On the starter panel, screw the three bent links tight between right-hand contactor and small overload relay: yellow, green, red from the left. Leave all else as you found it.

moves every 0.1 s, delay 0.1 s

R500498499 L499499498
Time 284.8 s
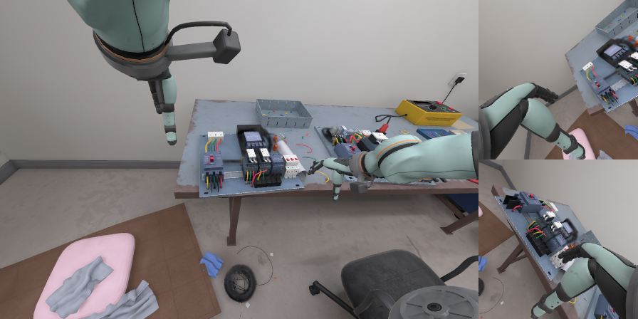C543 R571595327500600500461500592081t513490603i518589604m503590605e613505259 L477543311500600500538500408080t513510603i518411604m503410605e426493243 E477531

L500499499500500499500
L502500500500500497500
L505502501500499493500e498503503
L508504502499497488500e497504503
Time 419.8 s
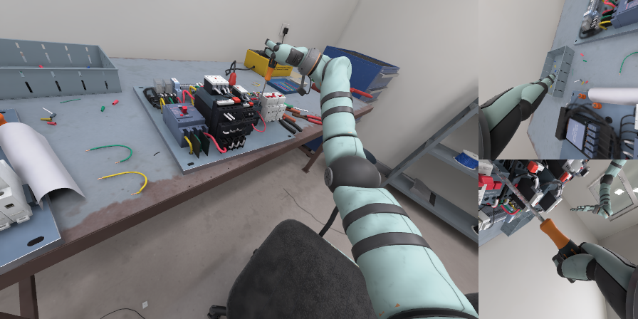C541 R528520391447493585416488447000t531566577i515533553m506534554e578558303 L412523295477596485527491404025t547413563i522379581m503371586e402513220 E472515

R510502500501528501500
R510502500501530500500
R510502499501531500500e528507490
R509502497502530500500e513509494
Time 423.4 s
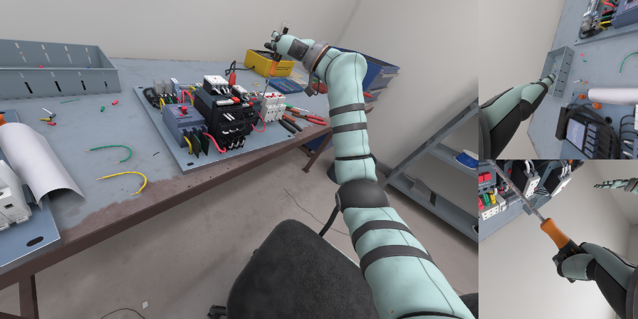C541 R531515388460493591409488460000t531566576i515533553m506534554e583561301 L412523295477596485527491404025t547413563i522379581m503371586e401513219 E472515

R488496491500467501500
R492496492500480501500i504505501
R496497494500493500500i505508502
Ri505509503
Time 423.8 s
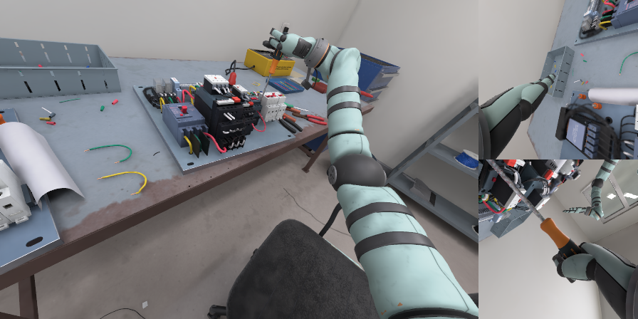C541 R527514385434491574427487433000t531567576i517534554m506534555e575550304 L412523295477596485527491404025t547413563i522379581m503371586e402513219 E472515

Ri504509502
Ri503507499
Ri501505496
R500499499
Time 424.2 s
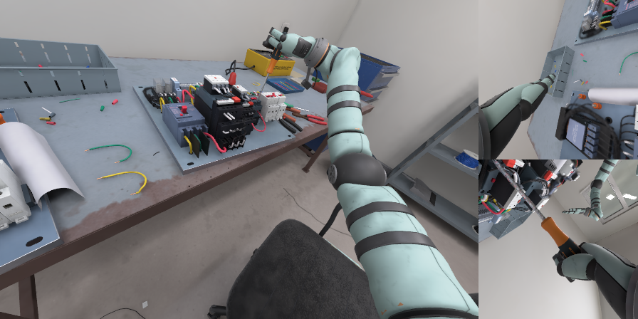C541 R526514385434492574427487433000t531567575i520538557m506535556e575550304 L412523295477596485527491404025t547413563i522379581m503371586e402513219 E472515

hold
hold
hold
Rt508491512i496496494
Rt517477518i495496493
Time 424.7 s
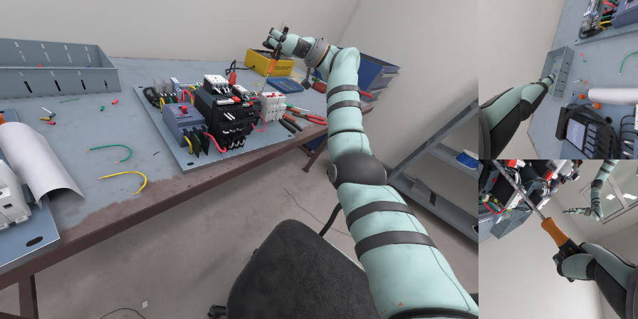C541 R526514386434492575427487433000t531567575i519537557m506535556e575550304 L412523295477596485527491404025t547413563i522379581m503371586e402513219 E472515

Rt520468517i494497492
Rt520468509i496501490
Rt521463501i499503492
Rt521457492i503504494
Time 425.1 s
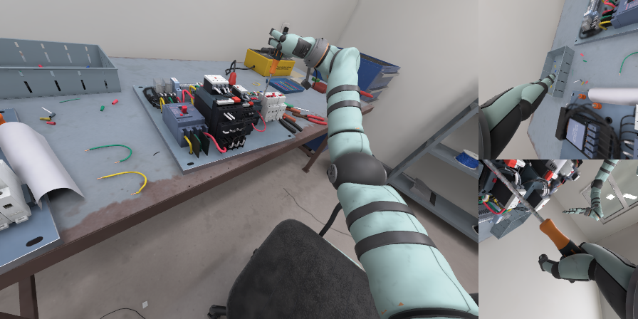C541 R526514386434492575426487433000t553534594i514532553m505534554e575550304 L412523295477596485527491404025t547413563i522379581m503371586e402513219 E472515

Rt519467488i505505498
Rt517480484i505507500
Rt515494484i505508502
Rt513500486i503508501
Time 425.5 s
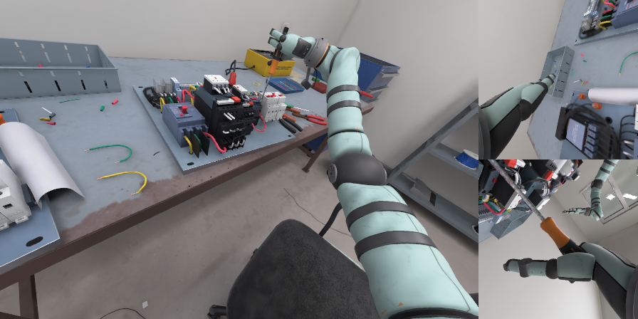C541 R526514386434492575426487433024t578497581i518534555m506534555e575550304 L412523295477596485527491404025t547413563i522379581m503371586e402513219 E472515

Ri501507499
hold
Rt500509501i496497494
Rt495521505i496497492
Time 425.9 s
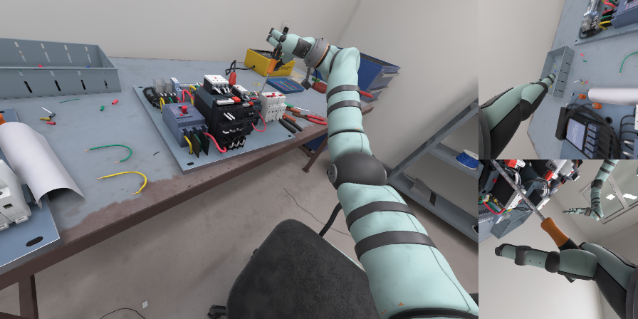C541 R526514386434492575426487433025t587499570i520537557m506535556e575550304 L412523295477596485527491404025t547413563i522379581m503371586e402513219 E472515

Rt491531508i495498491
Rt484539508i495501490
Rt478540502i496504491
Rt473538494i499504493
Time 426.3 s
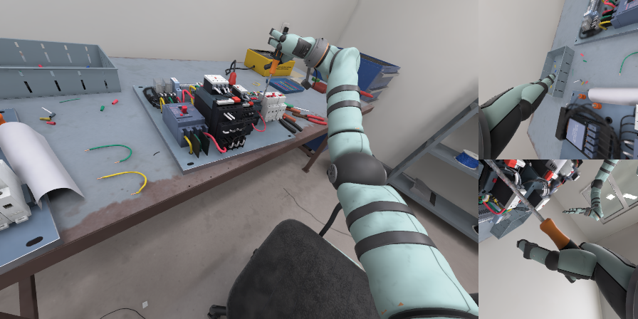C541 R526514386434492575426487433000t577534579i515532553m506534554e575550304 L412523295477596485527491404025t547413563i522379581m503371586e402513219 E472515

Rt474529490i502505497
Rt468524486i504506499
Rt467520483i505507501
Rt468515482i504507501
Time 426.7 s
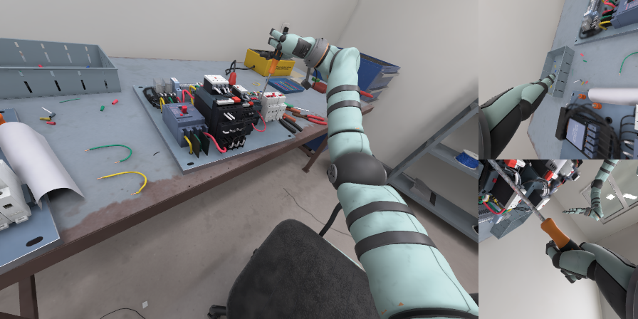C541 R526514386434492575426487433000t545568572i517534554m506534554e575550304 L412523295477596485527491404025t547413563i522379581m503371586e402513219 E472515

Rt472510485i503507499
Rt477507487i501505497
hold
Rt506500500i496499496
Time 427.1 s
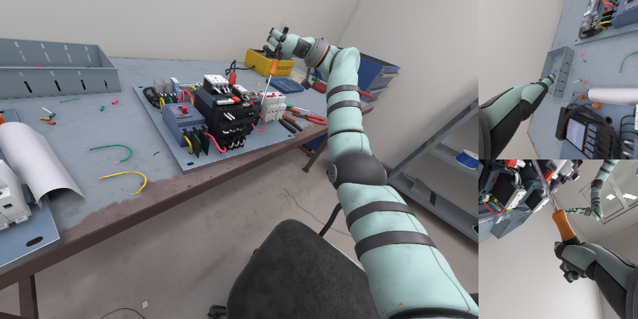C541 R526515386434492575426487433000t537572565i521536556m508532557e575550304 L412523295477596485527491404025t547413563i522379581m503371586e402513219 E472515

Rt510499501i496498494
Rt509499501i495499493
Rt502502497i495503493
Rt493506492i496505494
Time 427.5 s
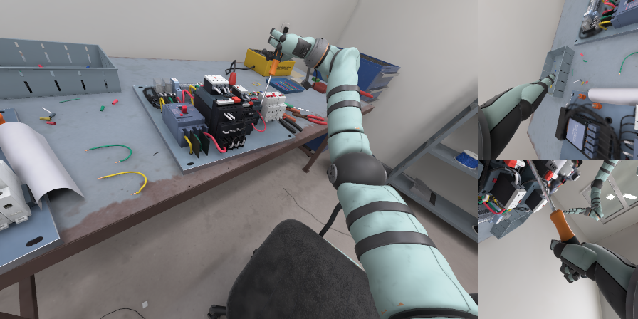C541 R526515386434492575426487433000t548567569i517532553m507531555e575550304 L412523295477596485527491404025t547413563i522379581m503371586e402513219 E472515

Rt491507491i497506496
hold
hold
R500498500506500499500
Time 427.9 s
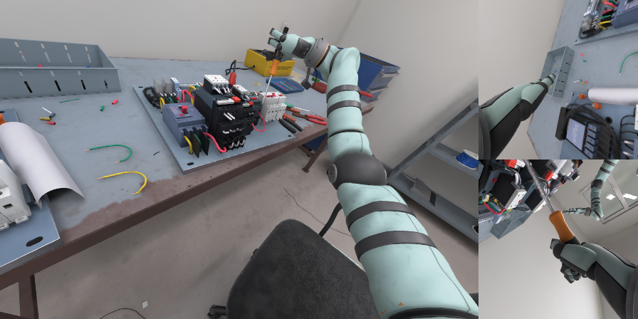C541 R526515386434492575426487433000t546568566i515533554m507532556e575550304 L412523295477596485527491404025t547413563i522379581m503371586e402513219 E472515

R500497502511501498500
R500498502513501498500
R500500501512501498500
R498503502508501499500
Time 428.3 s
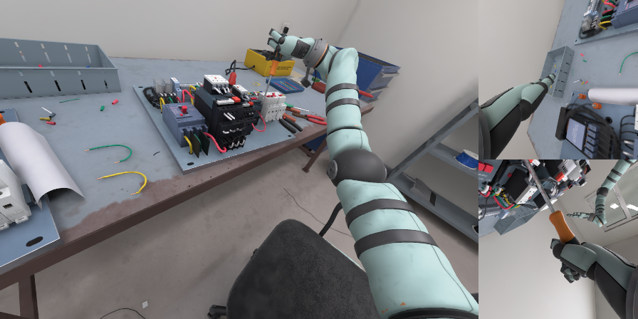C541 R527514388434482573426500433000t546568566i515533554m507533556e573548305 L412523295477596485527491404025t547413563i522379581m503371586e402513219 E472515

R497505502505501500500
R498503500
hold
hold
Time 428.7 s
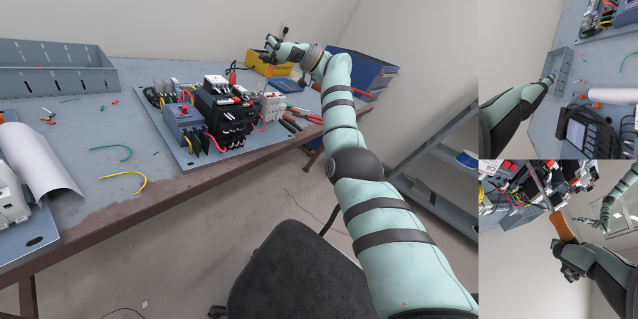C541 R526516389435477572425504434000t546568566i515533554m506533556e572548305 L412523295477596485527491404025t547413563i522379581m503371586e402513219 E472515

hold
hold
hold
R500498496
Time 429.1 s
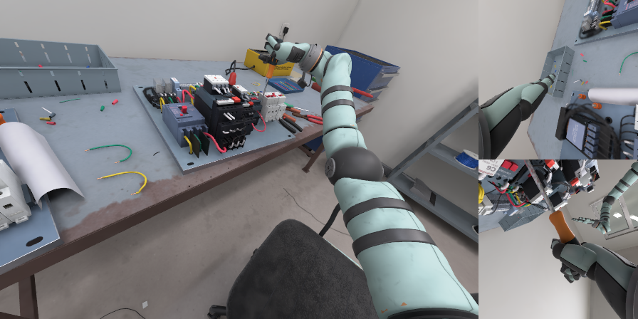C541 R526516389435477572425504434000t547568566i515533554m506533556e572548305 L412523295477596485527491404025t547413563i522379581m503371586e402513219 E472515

hold
hold
hold
R499496497500500501500
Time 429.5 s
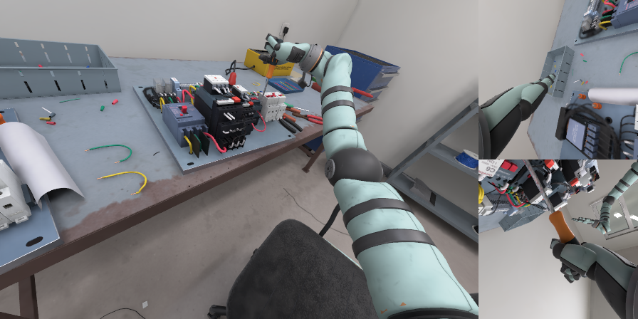C541 R526516389435477572425504434000t546568566i515533554m506533556e572548305 L412523295477596485527491404025t547413563i522379581m503371586e402513219 E472515

R499495497500500502500
hold
hold
hold
